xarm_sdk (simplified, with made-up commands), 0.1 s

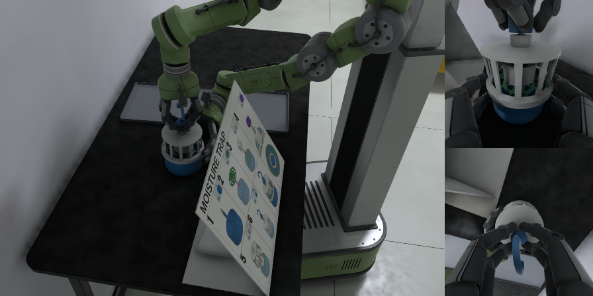R 511 195 142, 0 0 -100, 100 10 0, 3, tips 19 -10 146, 18 9 146, -18 12 147, -18 -10 146. L 503 183 42, 57 80 -21, 81 -58 0, 103, tips 18 61 148, 18 -58 147, -18 -54 147, -18 55 147. Base. Camera 521 1006 823, -10 -72 -69, -99 13 1
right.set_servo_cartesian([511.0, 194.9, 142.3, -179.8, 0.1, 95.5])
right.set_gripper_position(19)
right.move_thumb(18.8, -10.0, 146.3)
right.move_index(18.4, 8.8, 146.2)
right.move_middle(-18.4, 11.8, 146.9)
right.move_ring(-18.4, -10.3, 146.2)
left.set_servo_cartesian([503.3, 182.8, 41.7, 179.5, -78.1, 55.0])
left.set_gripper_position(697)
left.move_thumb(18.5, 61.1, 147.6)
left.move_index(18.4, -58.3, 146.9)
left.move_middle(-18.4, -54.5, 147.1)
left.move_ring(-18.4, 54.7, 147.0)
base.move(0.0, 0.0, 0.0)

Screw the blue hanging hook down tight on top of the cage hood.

right.set_servo_cartesian([510.6, 194.3, 141.4, -179.8, 0.2, 67.0])
right.set_gripper_position(11)
right.move_thumb(18.7, -9.6, 146.2)
right.move_index(18.4, 8.0, 146.0)
right.move_middle(-18.4, 9.4, 145.5)
right.move_ring(-18.4, -10.6, 146.3)
left.set_servo_cartesian([504.0, 183.2, 41.6, 179.5, -78.1, 55.1])
left.set_gripper_position(596)
left.move_thumb(18.4, 48.2, 149.0)
left.move_index(18.4, -35.1, 147.6)
left.move_middle(-18.4, -33.3, 146.9)
left.move_ring(-18.4, 33.2, 147.0)
